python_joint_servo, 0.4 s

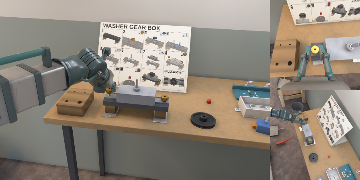R joints 30 89 51 49 27 -50 141, 699 -284 100, 72 -2 -69, -3 -100 0, 26. Torso joints 581. Camera -53 -495 507, 87 13 -47, 16 -99 2
arm.servo_j([0.524, 1.547, 0.051, 0.049, 0.471, -0.864, 2.464])
arm.gripper.move(0.026)
torso.move(0.581)

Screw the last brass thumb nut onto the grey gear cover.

arm.servo_j([0.524, 1.555, 0.050, 0.049, 0.468, -0.872, 2.468])
arm.gripper.move(0.000)
